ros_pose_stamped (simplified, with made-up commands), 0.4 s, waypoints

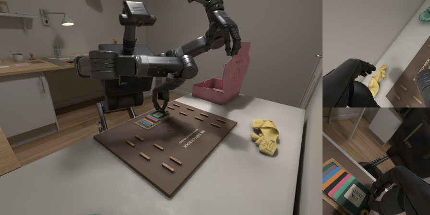R 416 44 807, 0 0 -100, -88 -48 0, 11, tips 15 33 125, 24 59 126, 6 59 126, -10 40 66, -21 39 60. L 542 210 1067, 0 0 -100, -100 0 0, 96, tips 15 12 123, 21 -106 124, 4 -106 125, -13 -107 122, -28 -104 102. Camera 1016 -289 1121, -79 44 -42, 47 88 4
right_pose: {position: {x: 0.4158, y: 0.0437, z: 0.8070}, orientation: {x: 0.861, y: -0.508, z: 0.000, w: 0.001}}
right_gripper: {position: 0.0112}
right_thumb: {thumb_x: 0.0152, thumb_y: 0.0328, thumb_z: 0.1251}
right_index: {index_x: 0.0238, index_y: 0.0586, index_z: 0.1261}
right_middle: {middle_x: 0.0062, middle_y: 0.0594, middle_z: 0.1260}
right_ring: {ring_x: -0.0100, ring_y: 0.0400, ring_z: 0.0661}
right_little: {little_x: -0.0209, little_y: 0.0386, little_z: 0.0598}
left_pose: {position: {x: 0.5416, y: 0.2095, z: 1.0671}, orientation: {x: 0.707, y: -0.707, z: 0.000, w: 0.002}}
left_gripper: {position: 0.0960}
left_thumb: {thumb_x: 0.0151, thumb_y: 0.0120, thumb_z: 0.1231}
left_index: {index_x: 0.0211, index_y: -0.1057, index_z: 0.1242}
left_middle: {middle_x: 0.0040, middle_y: -0.1062, middle_z: 0.1253}
left_ring: {ring_x: -0.0125, ring_y: -0.1069, ring_z: 0.1215}
left_little: {little_x: -0.0281, little_y: -0.1044, little_z: 0.1022}

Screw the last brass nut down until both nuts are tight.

right_pose: {position: {x: 0.4157, y: 0.0426, z: 0.8068}, orientation: {x: 0.775, y: -0.632, z: 0.003, w: 0.000}}
right_gripper: {position: 0.0000}
right_thumb: {thumb_x: 0.0163, thumb_y: 0.0440, thumb_z: 0.1219}
right_index: {index_x: 0.0227, index_y: 0.0513, index_z: 0.1239}
right_middle: {middle_x: 0.0062, middle_y: 0.0525, middle_z: 0.1236}
right_ring: {ring_x: -0.0100, ring_y: 0.0400, ring_z: 0.0641}
right_little: {little_x: -0.0210, little_y: 0.0391, little_z: 0.0583}
left_pose: {position: {x: 0.5415, y: 0.2096, z: 1.0672}, orientation: {x: 0.707, y: -0.707, z: 0.000, w: 0.001}}
